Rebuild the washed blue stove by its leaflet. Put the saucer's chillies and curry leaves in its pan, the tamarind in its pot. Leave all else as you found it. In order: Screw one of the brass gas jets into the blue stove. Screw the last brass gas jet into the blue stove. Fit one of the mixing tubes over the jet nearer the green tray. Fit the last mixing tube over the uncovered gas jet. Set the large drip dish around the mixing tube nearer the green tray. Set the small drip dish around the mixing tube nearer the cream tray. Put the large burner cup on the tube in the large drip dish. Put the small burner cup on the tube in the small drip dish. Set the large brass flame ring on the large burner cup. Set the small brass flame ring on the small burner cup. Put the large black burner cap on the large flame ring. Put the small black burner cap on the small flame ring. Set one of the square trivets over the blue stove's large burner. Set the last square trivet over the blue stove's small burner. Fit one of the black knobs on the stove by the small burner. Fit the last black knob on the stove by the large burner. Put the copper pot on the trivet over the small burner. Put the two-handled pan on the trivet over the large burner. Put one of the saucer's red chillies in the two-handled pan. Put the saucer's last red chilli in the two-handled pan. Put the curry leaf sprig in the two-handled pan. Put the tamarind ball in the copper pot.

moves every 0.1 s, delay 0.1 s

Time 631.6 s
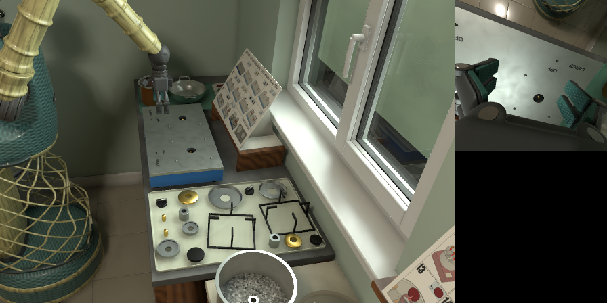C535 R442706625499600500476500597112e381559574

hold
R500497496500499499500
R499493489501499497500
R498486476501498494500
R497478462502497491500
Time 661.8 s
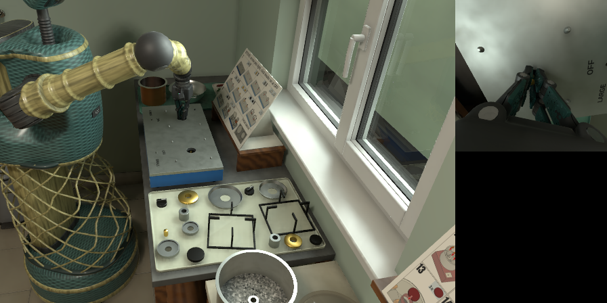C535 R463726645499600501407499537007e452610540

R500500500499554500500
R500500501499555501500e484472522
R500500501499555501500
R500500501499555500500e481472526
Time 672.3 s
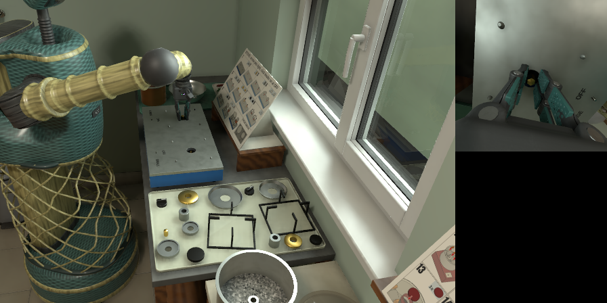C535 R463726645499600500410499457022e457624533

R499500501500445499500e506519493
R499500501500446500500e505517493
R500500500500447500500e505518493
R500500500501448499500
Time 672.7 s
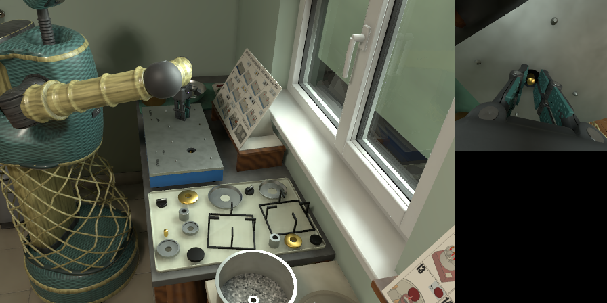C535 R463726645499600500459499409022e459631531

R500500500501448499500e504516494
R500500500500448499500
R500500500500448499500e503515497
R500500500500450500500
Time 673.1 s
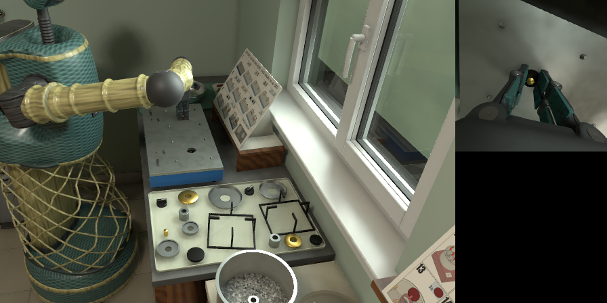C535 R463726645500600500534500406022e461637529

R500500500500464500500e502511497
R500500500500484500500
hold
R500500500500500500484
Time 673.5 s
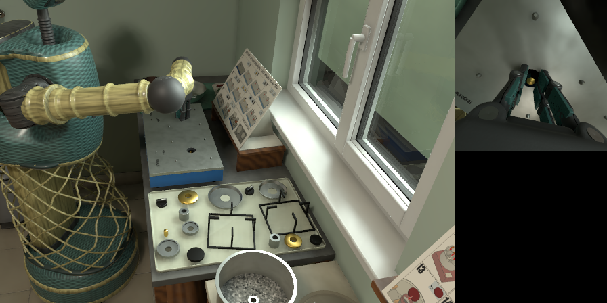C535 R463726645499600500570501429022e462641528

hold
hold
hold
hold
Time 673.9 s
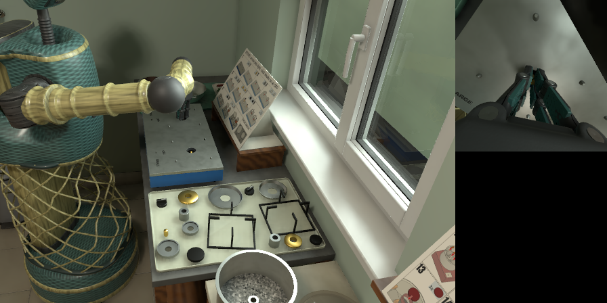C535 R463726645499600500570501429007e462641528

hold
R500499500500522500500e499494501
R500499500499544500500e498488503
R500499500499553500500
R500499499500554501500e496484504
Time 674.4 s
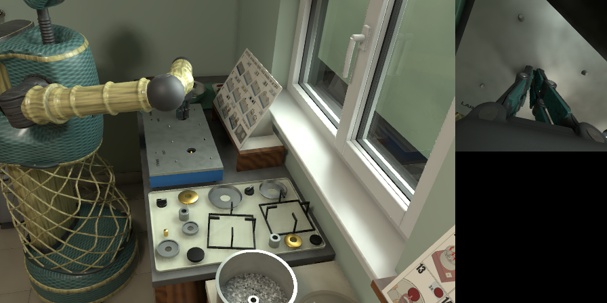C535 R463726645500600500545501411007e461639529

R500499499500554501500e496485503
R500499499499553501500e496484505
R500499500499554500500e496483506
R500499500499554500500
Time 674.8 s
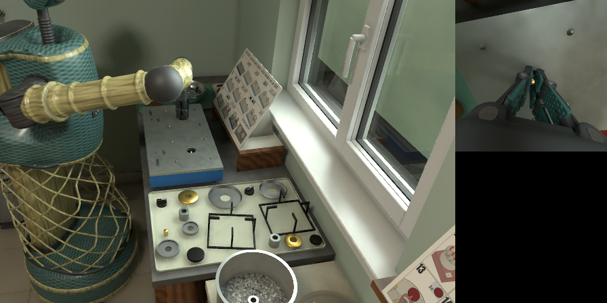C535 R463726645499600500459500409006e459631531

R500499500499553501500e495482507
R500499500499553501500e495483507
R500499500500553501500
R500499500500553500500e493479509
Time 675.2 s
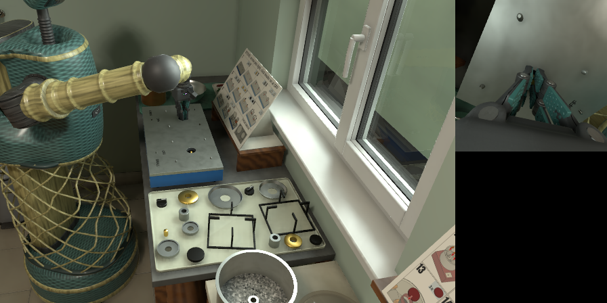C535 R463726645499600500406499465006e457623534

R500499500499554500500
R500499500499553501500e492478511
R500499500499554501500
R500499500500553501500e490477513
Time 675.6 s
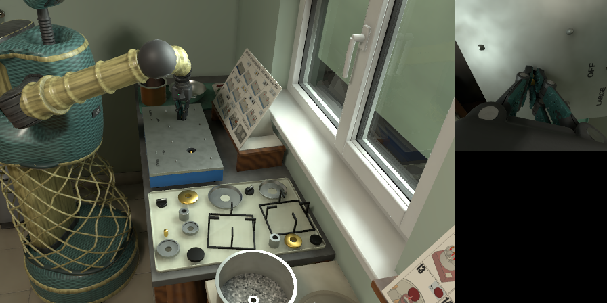C535 R463726645499600501409499543006e453613539

R500500500499553500500e489477514
R500500500499553501500
R500500500499554501500e485472519
R500500500499550500500e486475519
